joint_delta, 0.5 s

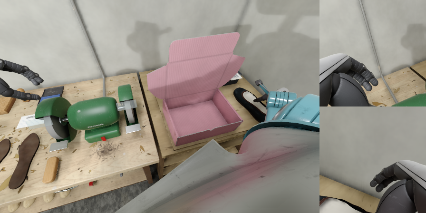R joints -13 9 66 117 -3 -65 62, 167 -699 112, 41 -34 -85, -33 -92 21, 72, tips 15 4 124, 21 90 126, 4 90 125. L joints 63 38 -41 110 63 -71 46, 515 92 326, 2 -49 -87, -95 28 -17, 41, tips 15 -19 124, 21 -75 126, 4 -75 125. Torso joints 412. Base. Head -34 52. Camera 99 -43 582, 51 -35 -78, -56 -83 0

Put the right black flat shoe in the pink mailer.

R516469473415452604525499t500500500i500501500m500500500 L500500500500500500500501t500500500i500499500m500500500 B500500500
